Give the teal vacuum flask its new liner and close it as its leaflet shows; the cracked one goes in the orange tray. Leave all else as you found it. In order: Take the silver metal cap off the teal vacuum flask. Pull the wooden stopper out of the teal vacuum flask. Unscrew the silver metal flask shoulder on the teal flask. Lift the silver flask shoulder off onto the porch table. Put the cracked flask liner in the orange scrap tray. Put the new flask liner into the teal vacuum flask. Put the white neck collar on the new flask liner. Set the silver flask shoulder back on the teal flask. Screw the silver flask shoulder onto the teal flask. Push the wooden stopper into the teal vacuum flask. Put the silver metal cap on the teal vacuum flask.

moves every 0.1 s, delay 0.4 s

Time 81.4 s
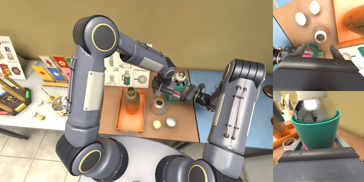C558 R556677366427527563565500576103e580586316 L532668343508600500416507555084e471558324 E513558

hold
hold
hold
L501510500500500500494
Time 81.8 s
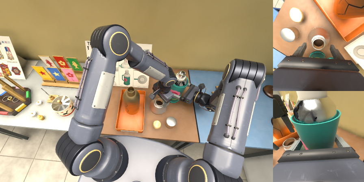C558 R556677366427527563565500576103e580586316 L531680342500600500441500581084e477566329 E513558

L502520501
L501521501
L500515500
L499508499
L499503499
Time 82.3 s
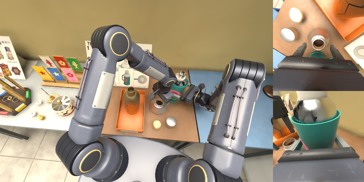C558 R556677366427527563565500576103e580586316 L531683343500600500441500581084e479569330 E513558

hold
L499499500501499500460
L499499500501499500460
L500499499500500500460
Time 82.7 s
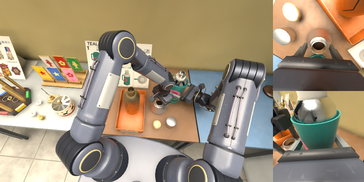C558 R556677366427527563565500576103e580586316 L531689343500600499441500581078e481571331 E513558

L500500499500501500490
L499500499500500500490
L499500499500500500490
hold
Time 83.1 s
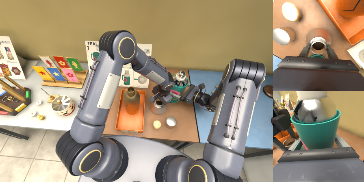C558 R556677366427527563565500576103e580586316 L531689343500600500440500580053e481571331 E513558

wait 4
L499487499500496500500
L499472499500490500500
L500456499500479500500
L500445499500468500500
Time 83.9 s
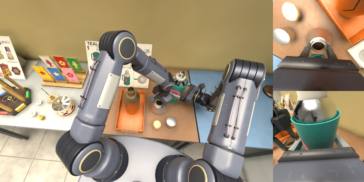C558 R556677366427527563565500576103e580586316 L531689343500600500440500580052e481571331 E513558

L499440499500461500500e483468477
L499437499500458500500e483470475
L499437500500458500500e486472473
L500437500500459500500
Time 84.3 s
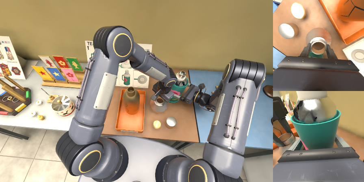C558 R556677366427527563565500576103e580586316 L531678343500600500428500569052e479564326 E513558

L503439502499457500500
L507440505500454500500
L514451511500455500500
L522460518500454500500
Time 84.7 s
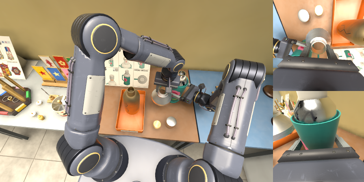C558 R556677366427527563565500576103e580586316 L531649343500600500400500509052e471548312 E513558

L532472526500453500500
L539483531501454500500
L540496531501458500500
L537505528501462500500
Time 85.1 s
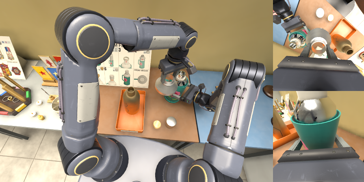C558 R556677366427527563565500576103e580587316 L535628346500600500412500453052e471544306 E513558

L525515520501469500500
L514521512501476499500
L504524505501487499500
L500524501
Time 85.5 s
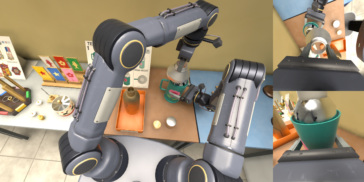C558 R556677366427527563565500576103e580586316 L552620359500600499467499406052e493558311 E513558

L499523499
L498521499500500500500
L498512499
hold
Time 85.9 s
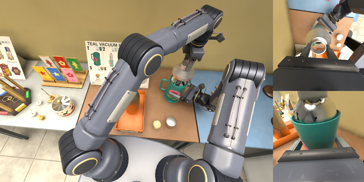C558 R556677366427527563565500576103e580586316 L558629364500600500495500400052e498563313 E513558

L499499499
hold
L499500499
L498505500
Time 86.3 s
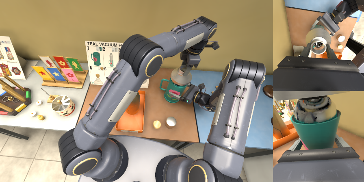C558 R556677366427527563565500576103e580586316 L558636364500600500495500400052e499564313 E513558

L498511500
L498513500
L498513500
L498512500
L498510499
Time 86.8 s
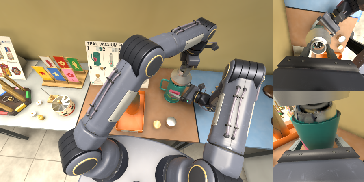C558 R556677366427527563565500576103e580586316 L558638364500600500495500400052e499565314 E513558

L499505499
hold
hold
L498501500500524500500
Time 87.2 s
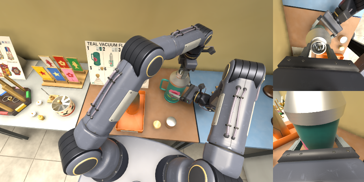C558 R556677366427527563565500576103e580586316 L557644364500600500495500400053e499566314 E513558

L499501500500547500500
L499501500500557500500
L499501500500557500500e491505513
L499501500500557500500
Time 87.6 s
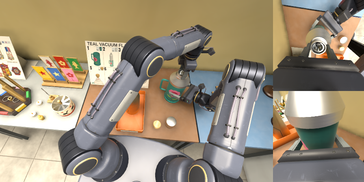C558 R556677366427527563565500576103e580587316 L558644364500600500491500400052e499566315 E513558

L499501500500558500500
L499501500500559500500
L499501500500559500500
L499501500500558500500
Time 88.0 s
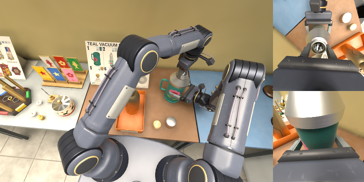C558 R556678366427527563565500576103e580587316 L558644364500600500421500438052e497567318 E513558

L499501500500558500500
L499501500500559500500
L499501500500559500500
L500501500500559500500
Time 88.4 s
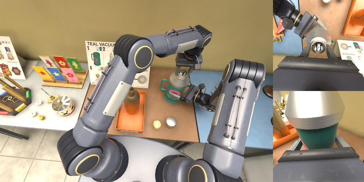C558 R556678366427527563565500576103e580587316 L558644364500600500402500519052e494569322 E513558

L500501500500558500500
L499501499500557500500
L499501499500557500500
L499501499500559500500
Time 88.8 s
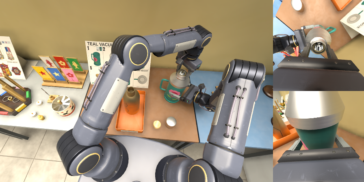C558 R556678366427527563565500576103e580587316 L558644364500600500450500587052e491570325 E513558

L499501499500558500500e496511509
L499501499500559500500
L499501499500558500500
L499501499500558500500
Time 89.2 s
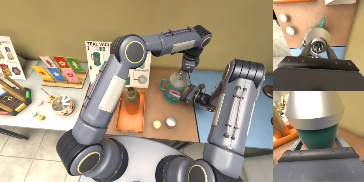C558 R556678366427527563565500576103e580587316 L558644364500600500542500591052e489573328 E513558

L499501499500559500500
L499501499500558500500
L499501499500554500510
L499501499500535500500
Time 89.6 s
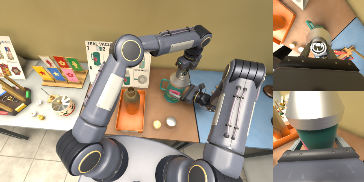C558 R556677366427527563565500576103e580586316 L558644364500600500592500538052e487575330 E513558

hold
hold
hold
hold
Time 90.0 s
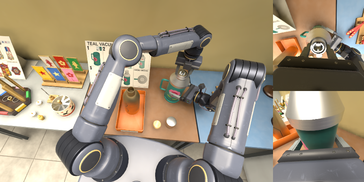C558 R556677366427527563565500576103e580586316 L558644364500600500592500461052e486578333 E513558

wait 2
L499499499500477500500
L499499499500454500500e502498498
L499499500501445500500
L499500499501444500500
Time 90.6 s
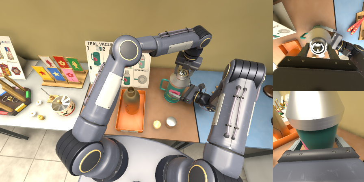C558 R556677366427527563565500576103e580586316 L558645364500600500590500457062e486578333 E513558

L499499499500443500500
L498499499500444500500
L499499500500444500500
L499499499500444500500
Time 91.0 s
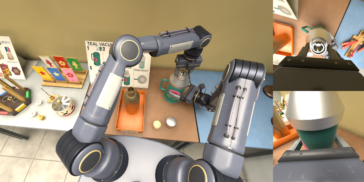C558 R556677366427527563565500576103e580586316 L558645364500600500596500530062e487576331 E513558

L499499499500444500500
L499499499500444500500e503498496
L499499500500444500500
L499499500500444500500
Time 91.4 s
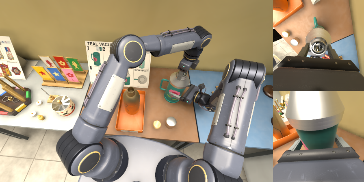C558 R556677366427527563565500576103e580586316 L558645364500600500543500590062e489573328 E513558

L499499499500443500500
L498500499500444500500
L498499499501444500500
L499499499501445500500
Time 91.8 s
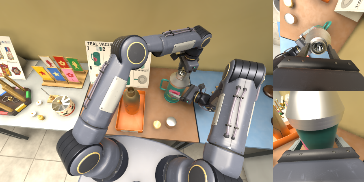C558 R556677366427527563565500576103e580586316 L558645364500600500472500596062e490572327 E513558

L499499499500444500500
L499499499500448500460
L499499499500467500460
L499499499500487499460
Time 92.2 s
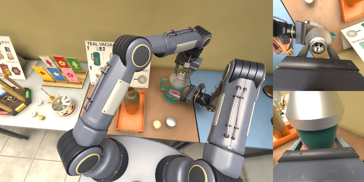C558 R556677366427527563565500576103e580586316 L558645364500600500410500543062e492570323 E513558

L498500500500498499460
L499500500500501500490
L499500499500501500490
L499500499500504500490
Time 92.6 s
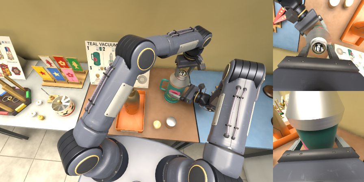C558 R556677366427527563565500576103e580586316 L558645364500600500401500484054e495568320 E513558

L499500499500523500500
L499500499500544500500
L499500499500554500500
L499500500500556500500e493508511
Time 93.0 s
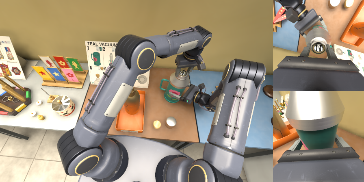C558 R556677366427527563565500576103e580586316 L558645364500600500401500485052e495568320 E513558

L499500500500557500500
L499500500500556500500
L499500499500555500500
L499500499500556500500
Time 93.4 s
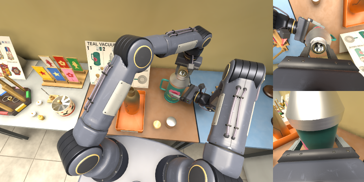C558 R556677366427527563565500576103e580586316 L558645364500600500412500547052e493569322 E513558

L499500499500556500500
L499500500500557500500
L499500500500557500500
L499500500500557500500
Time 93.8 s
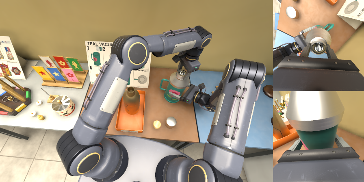C558 R556677366427527563565500576103e580586316 L558645364500600500475500597052e490571326 E513558

L499500499500556500500
L499500499500555500500
L499500500500556500500e496510508
L499500500500556500500
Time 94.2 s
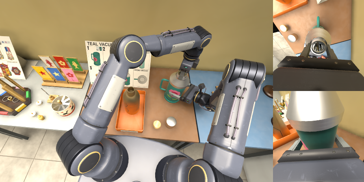C558 R556677366427527563565500576103e580586316 L558645364500600500555500583052e489574329 E513558

L499500500500556500500
L499500499500553500510
L499500499500534500500
L499500500500513500500
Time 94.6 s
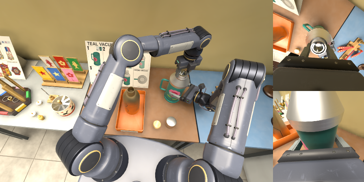C558 R556677366427527563566500576103e580586316 L558645364500600500599500516052e487576331 E513558

hold
hold
hold
L498499499500477500500
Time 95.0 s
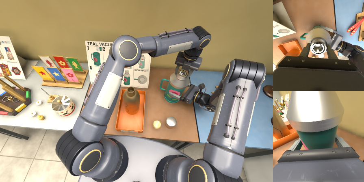C558 R556677366427527563565500576103e580586316 L558645364500600500590500456062e486578333 E513558

L498499499500454500500
L499499498500444500500
L500499498500444500500e504497496
L499499499500443500500
L498499500500443500500
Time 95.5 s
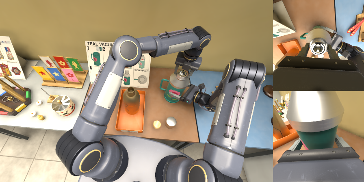C558 R556677366427527563565500576103e580586316 L558646364500600500597500478062e486577332 E513558

L499499499500443500500
L500499499500444500500
L499499499500443500500
L499499499500443500500
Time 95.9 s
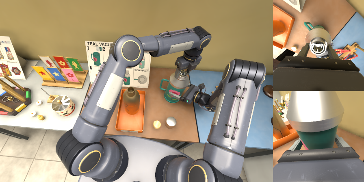C558 R556677366427527563565500576103e580586316 L558646364500600500582500557062e488575330 E513558

L498499499500444500500e504498496
L499499499500444500500
L499500499500444500500
L499499499500444500500
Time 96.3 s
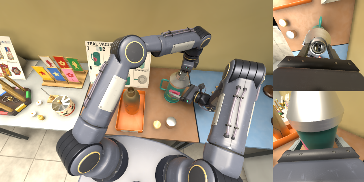C558 R556677366427527563565500576103e580586316 L558646364500600500523500597062e489573328 E513558

L498499499500443500500
L499499499500444500500
L499499499500445500500
L499499499500447500460
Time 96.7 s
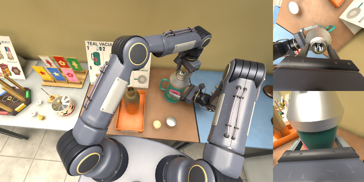C558 R556677366427527563565500576103e580586316 L558645364500600500444500583062e491571325 E513558

L498499499500467500460
L499499499500488500460
L499499500501498500460
L499499500501500500490
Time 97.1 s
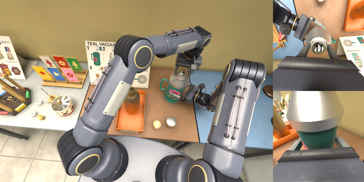C558 R556677366427527563565500576103e580586316 L558645364500600500400500504062e494569321 E513558

L499499500500501500490
L499499499500505500490
L499500499500525500500
L499500499500547500500
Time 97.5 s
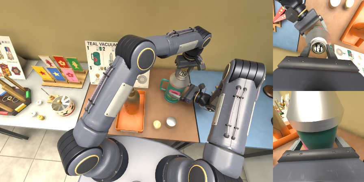C558 R556677366427527563565500576103e580586316 L558645364500600500401500484052e495568320 E513558

L499500499500557500500
L499500499500558500500e492507512
L499500500500560500500
L499500500500560500500
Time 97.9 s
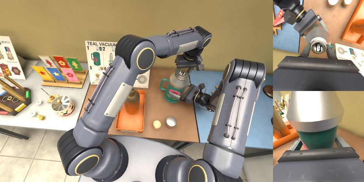C558 R556677366427527563566500576103e580586316 L558645364500600500400500499052e494569321 E513558

L499500499500559500500
L499500499500559500500
L499500499500559500500
L499500500500560500500
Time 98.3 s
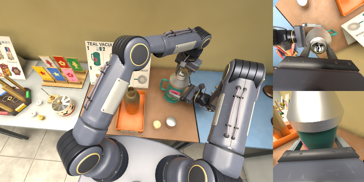C558 R556678366427527563565500576103e580587316 L558646364500600500435500576052e491571325 E513558

L499500500500560500500
L499500500500560500500
L499500500500560500500
L498500500500560500500
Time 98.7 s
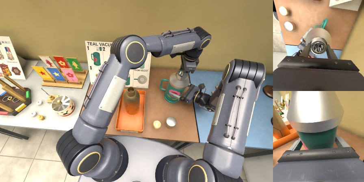C558 R556678366427527563565500576103e580587316 L558646364500600500517500599052e489573328 E513558

L499500499500560500500e496510507
L499500499500557500500
L499500500500546500500
L499500500500533500500
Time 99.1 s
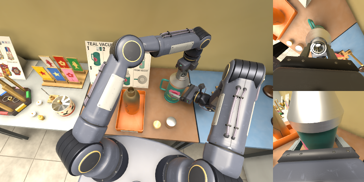C558 R556678366427527563566500576103e580586316 L558646364500600500587500549052e487576331 E513558

L499500500500519500500
hold
hold
L499500499500501500512
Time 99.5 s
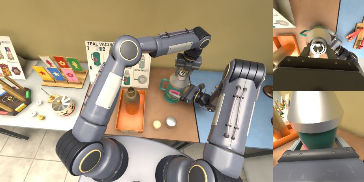C558 R556677366427527563566500575103e580586316 L558646364500600500596500472052e486579333 E513558

hold
hold
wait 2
L499499499
L499496499500500500512
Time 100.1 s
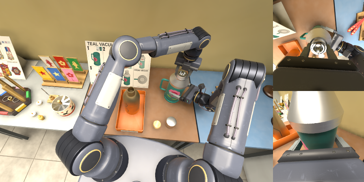C558 R556677366428527564566500575103e580586316 L558646364500600500590500457052e486579333 E513558

L499482499500496499500
L498467498500490499500
L496455493499473497500
L493452486498455494500
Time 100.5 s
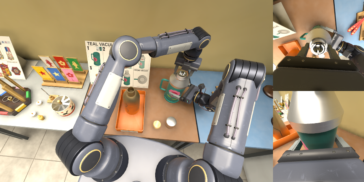C558 R556677366428527563566500575103e580586316 L558646364500600500590500456071e486579333 E513558

L487456477496446493500e471467489
L481467468493444494500e464467488
L475479458491444495500
L470489450489444496500
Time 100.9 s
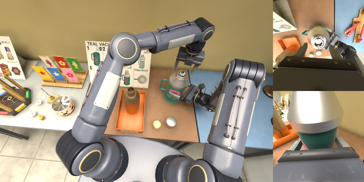C558 R556677366427527563566500575103e580586316 L557634363502600499597498475076e484573331 E513558

L470501449487446497500
L471510451485446497500
L474518455483445499500
L477525461481446500500
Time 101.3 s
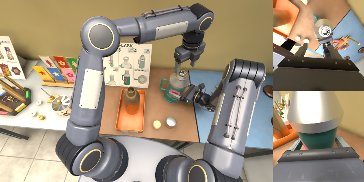C558 R556677366427527563566500575103e580586316 L549619348514599497578491562076e464554321 E513558

L481532466479447502500
L483537471478447504500
L487540476478449506500
L488544478477449508500
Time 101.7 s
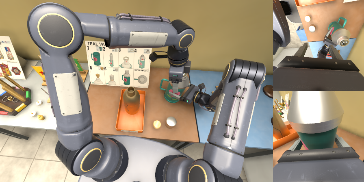C558 R556677366427527563566500575103e580586316 L538624329523597490510508599076e452544311 E513558

L490548482476450510500
L492551485475451512500
L494554488475452514500
L495556490476454516500
